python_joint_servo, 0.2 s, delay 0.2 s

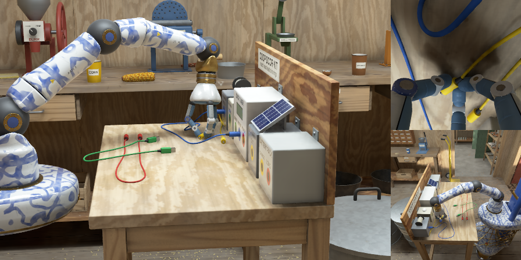R joints -23 49 -4 57 -7 83 39, 597 153 12, -9 -22 -97, 95 -31 -2, 7, tips 0 -15 144, 7 8 142, -5 8 142. Torso joints 406. Base. Camera 304 -1695 474, 14 96 -23, 99 -15 -1
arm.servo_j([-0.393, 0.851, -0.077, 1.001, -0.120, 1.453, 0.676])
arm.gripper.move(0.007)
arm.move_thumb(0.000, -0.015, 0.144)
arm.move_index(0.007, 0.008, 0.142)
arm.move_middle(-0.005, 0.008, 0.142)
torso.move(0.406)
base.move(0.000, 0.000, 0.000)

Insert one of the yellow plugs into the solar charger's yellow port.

arm.servo_j([-0.393, 0.849, -0.080, 0.996, -0.123, 1.457, 0.675])
arm.gripper.move(0.000)
arm.move_thumb(0.000, 0.002, 0.135)
arm.move_index(-0.007, -0.004, 0.131)
arm.move_middle(0.007, -0.005, 0.132)
